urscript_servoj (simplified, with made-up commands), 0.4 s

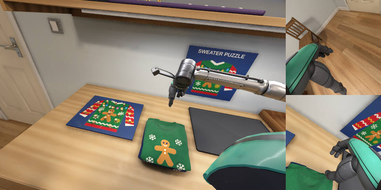R joints 57 97 -48 125 57 -83 85, 434 -446 165, 2 0 -100, 62 -78 1, 44, tips 15 17 125, 24 76 125, 6 76 125, -10 40 66, -21 39 59. L joints -16 35 65 132 54 -99 8, 299 520 166, 1 -1 -100, -91 -41 0, 96, tips 15 12 123, 21 -106 124, 4 -106 125, -13 -107 122, -28 -104 102. Torso joints 226. Base. Head -34 27. Camera 141 -51 495, 66 -50 -56, -55 -83 8
right: servoj([0.9935, 1.6869, -0.8299, 2.1883, 0.9923, -1.4505, 1.4807])
right: rq_move(138)
right: set_thumb([0.015, 0.017, 0.125])
right: set_index([0.024, 0.076, 0.125])
right: set_middle([0.006, 0.076, 0.125])
right: set_ring([-0.010, 0.040, 0.066])
right: set_little([-0.021, 0.039, 0.059])
left: servoj([-0.2808, 0.6193, 1.1327, 2.3017, 0.9358, -1.7333, 0.1439])
left: rq_move(0)
left: set_thumb([0.015, 0.012, 0.123])
left: set_index([0.021, -0.106, 0.124])
left: set_middle([0.004, -0.106, 0.125])
left: set_ring([-0.013, -0.107, 0.122])
left: set_little([-0.028, -0.104, 0.102])
set_torso([0.226])
set_base([0.000, 0.000, 0.0000])
set_head([-0.5951, 0.4694])

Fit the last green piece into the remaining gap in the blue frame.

right: servoj([0.9904, 1.7527, -0.8439, 2.2090, 1.0251, -1.4191, 1.4808])
right: rq_move(114)
right: set_thumb([0.015, 0.013, 0.125])
right: set_index([0.024, 0.081, 0.125])
right: set_middle([0.006, 0.081, 0.125])
set_base([0.000, 0.000, -0.0001])
